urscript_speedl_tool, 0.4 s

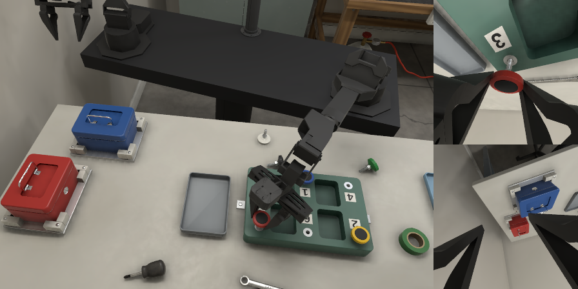R -413 515 795, -3 84 -55, 99 -6 -15, 66. L 112 668 313, -38 87 -32, 67 2 -74, 37. Camera 748, 2 78 62, 100 -2 0

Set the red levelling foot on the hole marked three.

speedl(in_tool([0.001, 0.000, -0.001, 0.00, 0.00, 0.00]), a=5) # right
rq_move(0) # right
speedl(in_tool([0.006, -0.001, 0.005, 0.01, 0.02, 0.00]), a=5) # left
rq_move(54) # left
